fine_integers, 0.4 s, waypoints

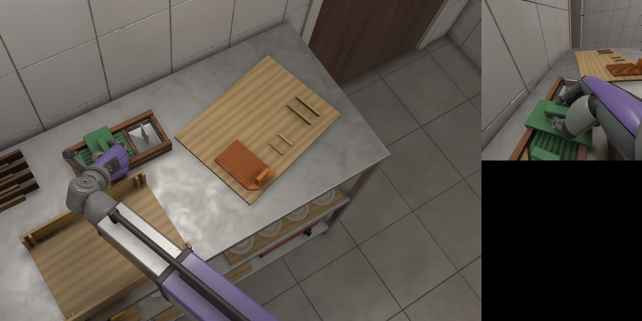R 781 -199 77, 64 -25 -73, -36 -93 0, 20, tips 15 29 122, 23 65 123, 6 65 122, -7 28 65, -16 31 56. Base. Camera 217 179 1411, 18 -39 -90, -80 -60 9
78132,-19902,7669,27517,-5202,10921,2026,1485,2947,12183,2312,6479,12282,555,6468,12246,-746,2836,6508,-1625,3133,5620,0,0,0

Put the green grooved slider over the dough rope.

78157,-19907,7577,27530,-5211,10896,2956,1489,2530,12182,2312,6833,12285,561,7094,12226,-757,2888,6370,-1582,3136,5658,10,16,0
